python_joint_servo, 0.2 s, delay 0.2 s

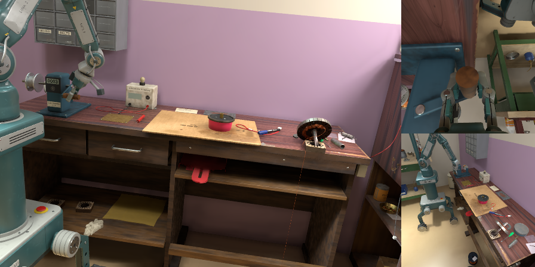R joints 21 28 126 38 47 -149, 380 -39 94, -5 50 -86, -99 -11 -1, 21. Base. Camera -860 -819 435, 94 18 -31, 21 -97 9
arm.servo_j([0.363, 0.485, 2.201, 0.664, 0.825, -2.596])
arm.gripper.move(0.021)
base.move(0.000, 0.000, 0.000)

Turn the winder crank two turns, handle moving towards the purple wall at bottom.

arm.servo_j([0.313, 0.646, 2.064, 0.693, 0.793, -2.585])
arm.gripper.move(0.000)
base.move(-0.001, 0.000, 0.000)
